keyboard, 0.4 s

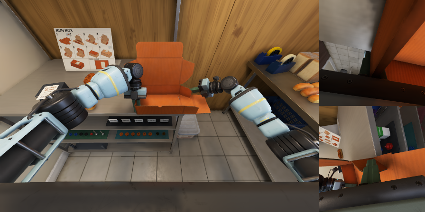R 192 444 498, -71 55 43, 61 79 0, 0. L -125 467 369, -1 91 -41, 100 1 0, 9. Base. Head 0 50. Camera 1314, 0 77 64, 100 0 0

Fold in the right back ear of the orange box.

R> a23 r2 s34 l24 L> x3
